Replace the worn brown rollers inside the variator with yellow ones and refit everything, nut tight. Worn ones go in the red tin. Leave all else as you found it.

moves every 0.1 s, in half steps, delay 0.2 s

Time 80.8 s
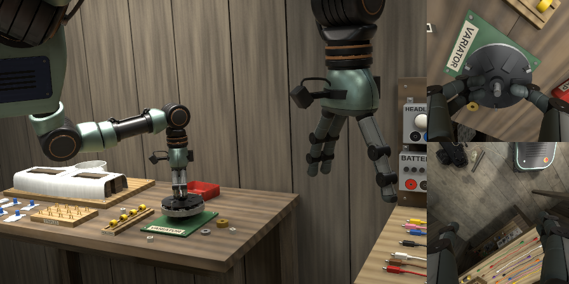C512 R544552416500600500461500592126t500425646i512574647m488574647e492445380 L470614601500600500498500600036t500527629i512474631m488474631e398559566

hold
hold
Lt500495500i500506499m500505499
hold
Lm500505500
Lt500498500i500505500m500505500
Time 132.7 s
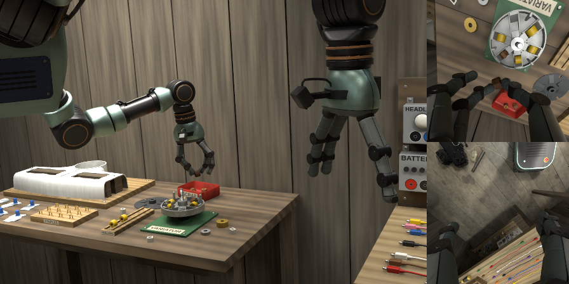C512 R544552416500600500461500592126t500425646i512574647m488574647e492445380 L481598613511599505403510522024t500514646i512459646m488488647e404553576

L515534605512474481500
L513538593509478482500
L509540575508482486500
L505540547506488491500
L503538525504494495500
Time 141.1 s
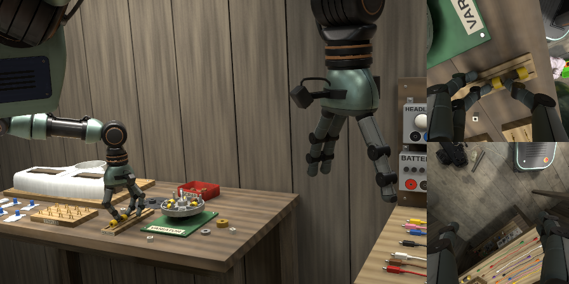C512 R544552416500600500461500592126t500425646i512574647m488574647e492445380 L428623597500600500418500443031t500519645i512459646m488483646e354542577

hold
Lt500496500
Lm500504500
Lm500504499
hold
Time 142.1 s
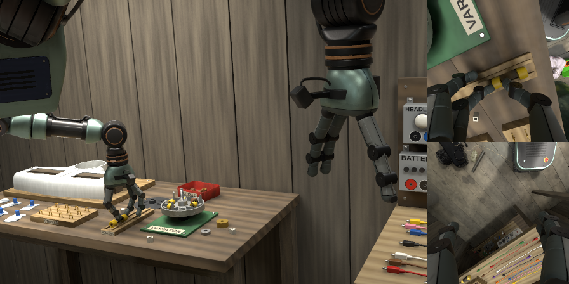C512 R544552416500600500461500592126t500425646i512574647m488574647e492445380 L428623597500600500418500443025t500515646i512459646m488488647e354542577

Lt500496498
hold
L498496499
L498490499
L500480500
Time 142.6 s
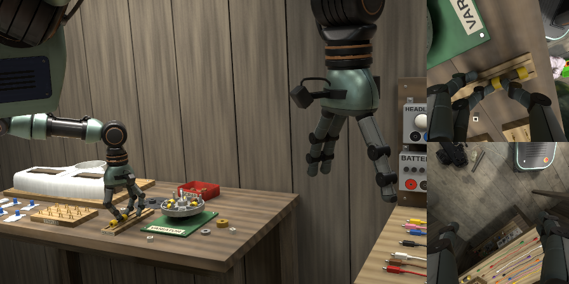C512 R544552416500600500461500592126t500425646i512574647m488574647e492445380 L428623597500600500418500443024t500514645i512459646m488488647e354542577

L503472499500502500500
L516464498500512500500
L532458495498524499500
L558454490498542499500
L578454488498556499500
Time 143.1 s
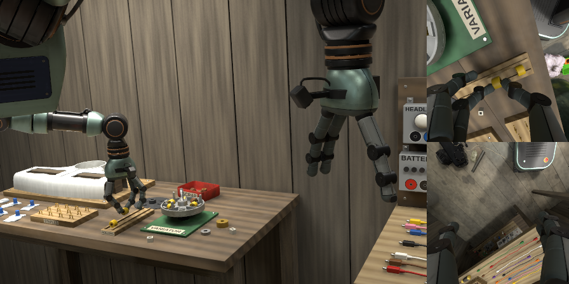C512 R544552416500600500461500592126t500425646i512574647m488574647e492445380 L431616596500600500415500448024t500514645i512459646m488488647e354539580

L594454485496566499500
L598458485496570499500
L599470483496572499500
L597484482497570497500
L579504486497558497500
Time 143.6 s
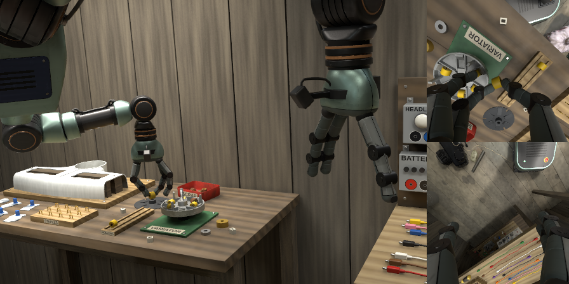C512 R544552416500600500461500592126t500425646i512574647m488574647e492445380 L453605593500600497400500500024t500514645i512459646m488488647e373553574

L563520488499546497500
L535528492501528498500
L519526497501516498500
L504518501
L499510502500502500500
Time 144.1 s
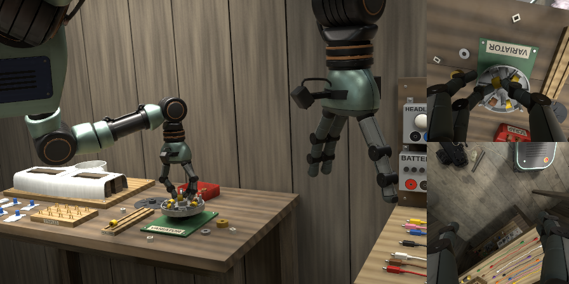C512 R544552416500600500461500592126t500425646i512574647m488574647e492445380 L470609590500600495408502540024t500514645i512459646m488488647e396561563

L497504501
hold
hold
hold
L497500501501500498500
L497504501501502498500
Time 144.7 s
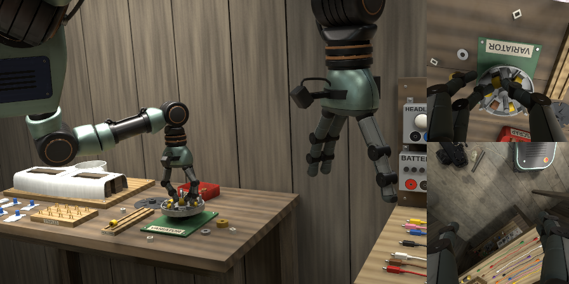C512 R544552416500600500461500592126t500425646i512574647m488574647e492445380 L470611590500600495409502541024t500514645i512459646m488488647e397561562

L497510501499504497500
L497514501
L497516501501502498500
L498516499
L498512499
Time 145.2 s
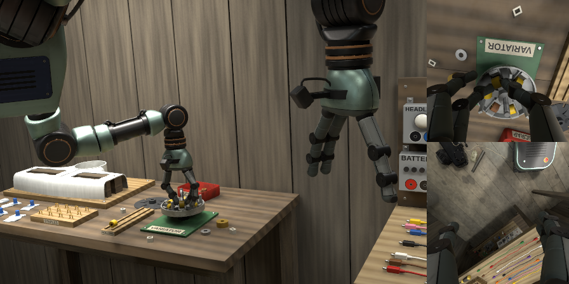C512 R544552416500600500461500592126t500425646i512574647m488574647e492445380 L470613590501600495410503543024t500514645i512459646m488488647e397561562

hold
hold
L497500501
hold
hold
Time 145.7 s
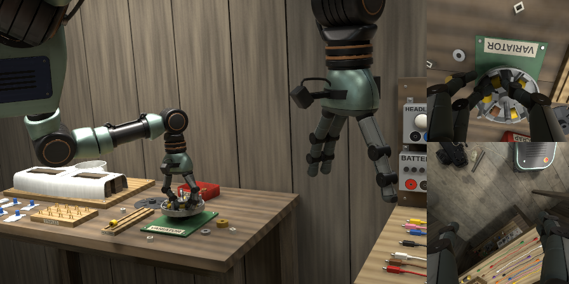C512 R544552416500600500461500592126t500425646i512574647m488574647e492445380 L470616590502600495410503543024t500514645i512459646m488488647e397561561

L498498499
hold
Lt500504499m500497499
Lt500503499
Lt500503499
Lt500504500m500495500
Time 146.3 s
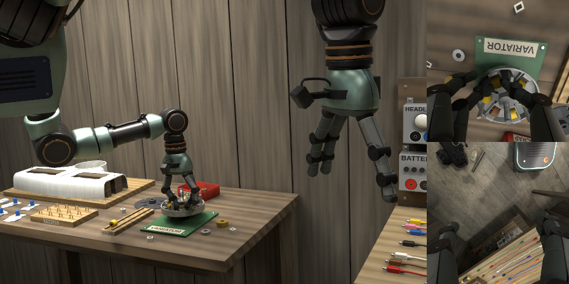C512 R544552416500600500461500592126t500425646i512574647m488574647e492445380 L470616590502600495410503543025t500515645i512459646m488487647e396561561

Lt500503501m500497501
Lt500501501
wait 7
L497498501
hold
hold
hold
L497496501
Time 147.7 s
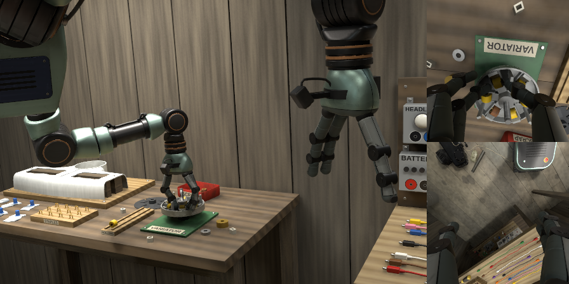C512 R544552416500600500461500592126t500425646i512574647m488574647e492445380 L470616590502600495410504543031t500519645i512459646m488482647e396561561

L497490501
L497480501
L500472500
L499466502500494500500
L501466503500486500500
L503472508499470502500
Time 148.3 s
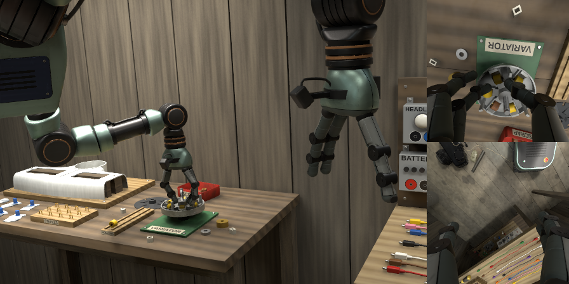C512 R544552416500600500461500592126t500425646i512574647m488574647e492445380 L470612591502600495410504543031t500519645i512459646m488482647e396561562

L506480513499452502500
L508488518501430503500
L509496521502416501500
L513500522502406501500
L512500524502402501500
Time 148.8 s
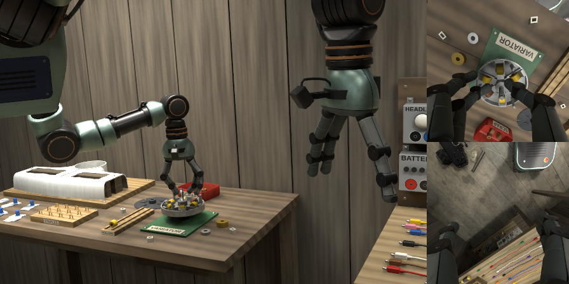C512 R544552416500600500461500592126t500425646i512574647m488574647e492445380 L472606594502600496400502503031t500519645i512459646m488482647e398560565

L513500522500402500500
L512500524501404498500
L512500524501406498500
L512502524501402498500
L511502521501406498500
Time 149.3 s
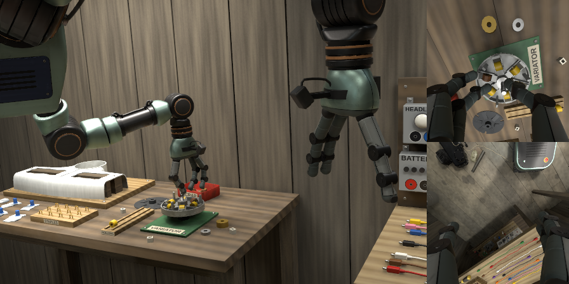C512 R544552416500600500461500592126t500425646i512574647m488574647e492445380 L476607599503600499427502432031t500519645i512459646m488482647e401558567

L510504519501416498500
L509510516499432497500
L506516511499450497500
L502522507501470498500
L499526502501488498500
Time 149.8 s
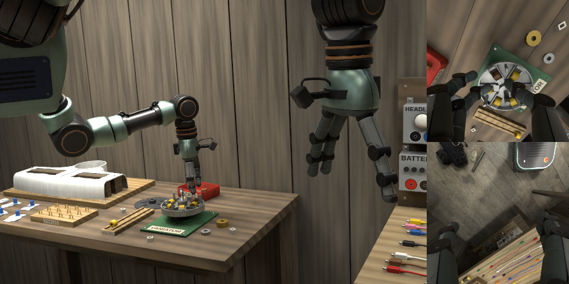C512 R544552416500600500461500592126t500425646i512574647m488574647e492445380 L479609605504600502500502400031t500519645i512459646m488482647e405557568

L497526501
L498522499
L498516499
L498510499
hold
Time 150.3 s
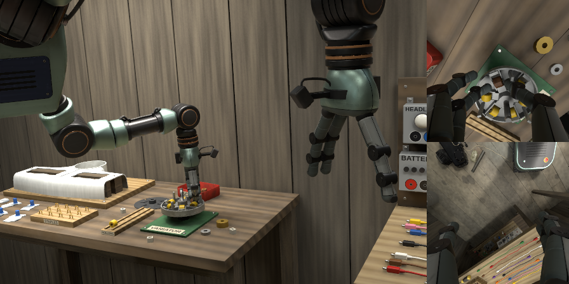C512 R544552416500600500461500592126t500425646i512574647m488574647e492445380 L480615606505600503510502400031t500519645i512459646m488482647e406557567

hold
hold
Lt500496500m500504500
hold
Lt500496500m500504500
Lm500504499
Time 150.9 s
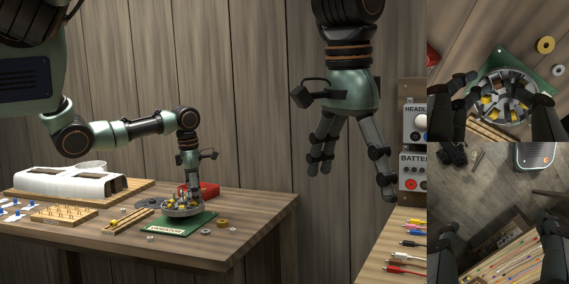C512 R544552416500600500461500592126t500425646i512574647m488574647e492445380 L480616606505600503509502400029t500517645i512459646m488484647e406558567

hold
Lt500498500m500505499
Lt500497500
Lt500496500
Lm500505499
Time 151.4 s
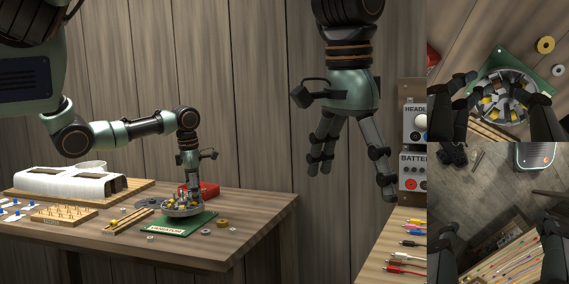C512 R544552416500600500461500592126t500425646i512574647m488574647e492445380 L480616606505600503509502400025t500515646i512459646m488487647e406558567

Lt500496498m500506498
hold
L497500501
hold
hold
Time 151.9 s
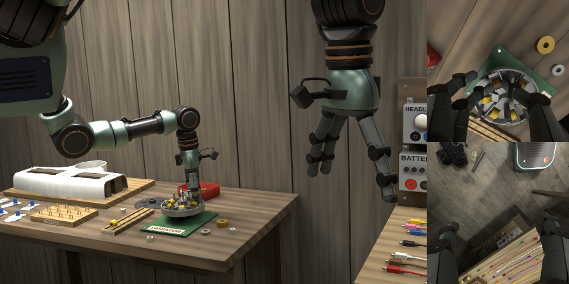C512 R544552416500600500461500592126t500425646i512574647m488574647e492445380 L480616606505600503509502400024t500514645i512459646m488487647e406558567

L497494501
L497488501
L498480499
L497472501
L496466509503500499500
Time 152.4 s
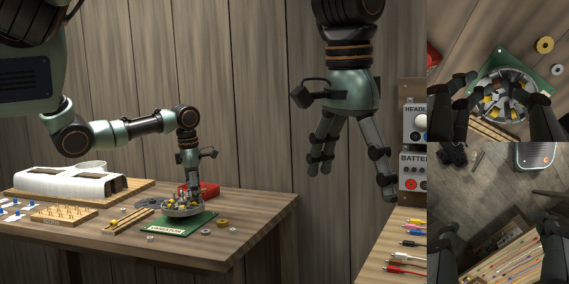C512 R544552416500600500461500592126t500425646i512574647m488574647e492445380 L480615606505600503509502400024t500514645i512459646m488488647e406558567

L496466522503502497500
L495474541507506494500
L493482566511510489500
L493492590515512484500
L491498606517514483500
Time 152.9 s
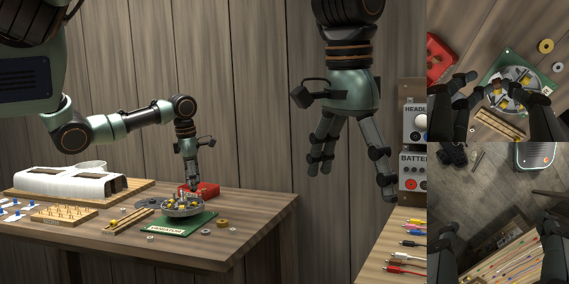C512 R544552416500600500461500592126t500425646i512574647m488574647e492445380 L479608610507600505508505400024t500514645i512459646m488488647e404556571

L490502612518516481500
L491502617521516480500
L490502612522514483500
L492502607522514483500
L492508596518512486500
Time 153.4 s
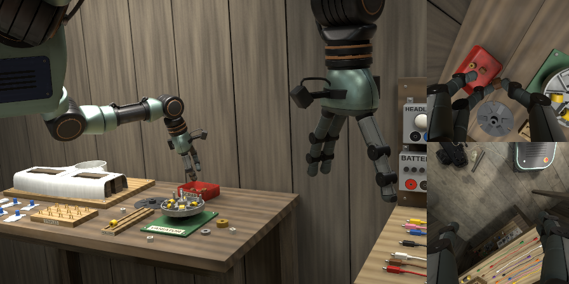C512 R544552416500600500461500592126t500425646i512574647m488574647e492445380 L478608640525595520496521402024t500514645i512459646m488488647e398549583

L492518574515510489500
L497526546512506492500
L497528525
L499522508503502499500
L497516501
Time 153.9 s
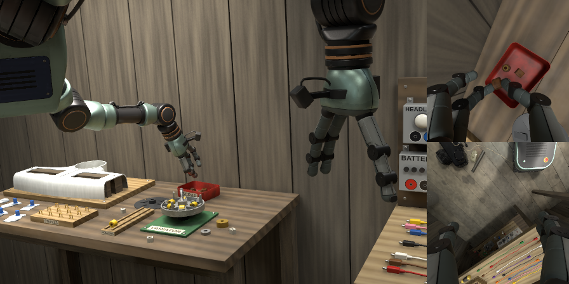C512 R544552416500600500461500592126t500425646i512574647m488574647e492445380 L477612661536589529490535407024t500514645i512459646m488488647e400544588

hold
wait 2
L498498499
hold
L499502497
L499506497
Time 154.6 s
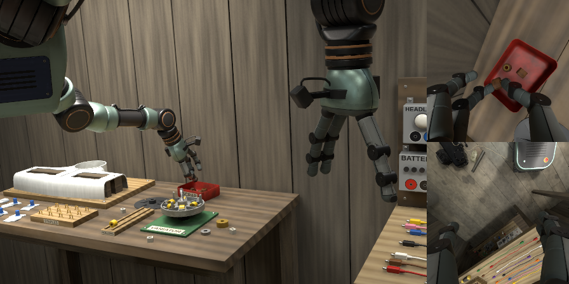C512 R544552416500600500461500592126t500425646i512574647m488574647e492445380 L477615661536588529489535407024t500514645i512459646m488488647e402544588

L499514497
L497520497
L497524497
L499522497
L499516497
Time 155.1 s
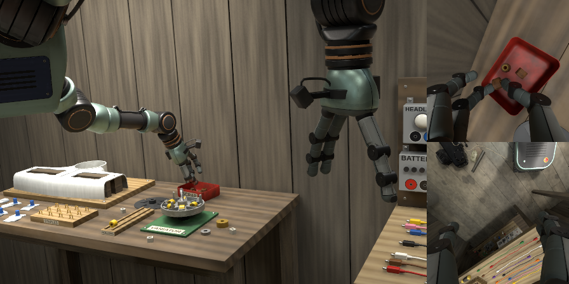C512 R544552416500600500461500592126t500425646i512574647m488574647e492445380 L477619661536588529489535407024t500514645i512459646m488488647e404544587

L498510499
hold
hold
hold
hold
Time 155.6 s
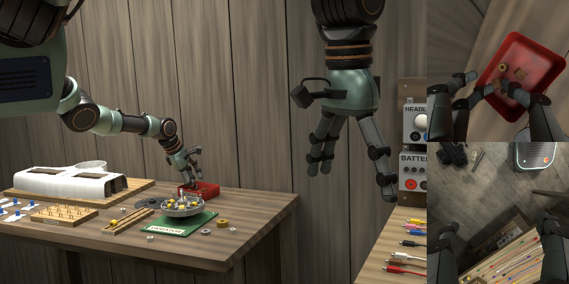C512 R544552416500600500461500592126t500425646i512574647m488574647e492445380 L477623661536588529490535407023t500514645i512459646m488488647e407544587

hold
L497496497
hold
hold
hold
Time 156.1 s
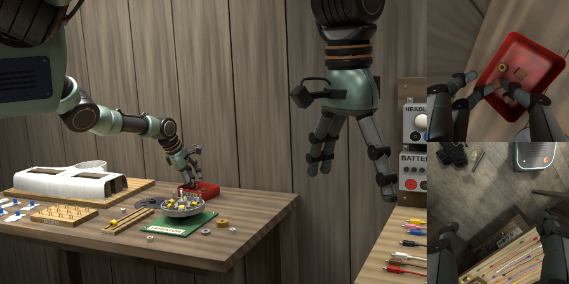C512 R544552416500600500461500592126t500425646i512574647m488574647e492445380 L477623661536588529490535407023t500514645i512459646m488488647e406544587

Lt500504499m500497499
Lt500503499
Lt500503499
Lt500504500m500496500
Lt500503501
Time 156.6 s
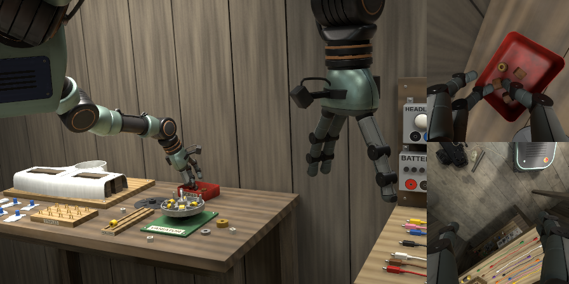C512 R544552416500600500461500592126t500425646i512574647m488574647e492445380 L477623661536588529490535407027t500516645i512459646m488486646e406545587

hold
Lt500500501
hold
hold
L498494499
L498488499
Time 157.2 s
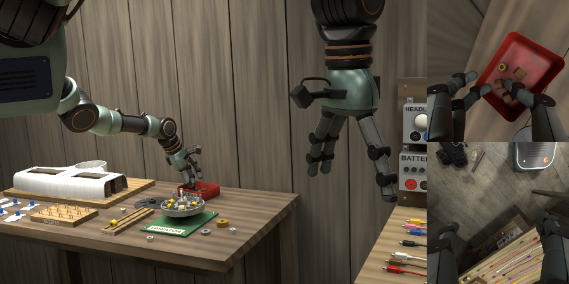C512 R544552416500600500461500592126t500425646i512574647m488574647e492445380 L477622661536588529490535407032t500519645i512459646m488482646e406545587

L498480499
L496472499
L492464493502500501500
L486464482501504503500
L473472464499510508500
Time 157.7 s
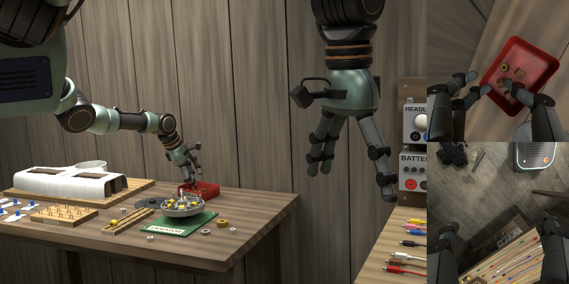C512 R544552416500600500461500592126t500425646i512574647m488574647e492445380 L477619661536588529490535407032t500519646i512459646m488482646e404545587

L459478445499516513500
L445486427498520516500
L437492415497524518500
L431496408496526520500
L431496406495526519500
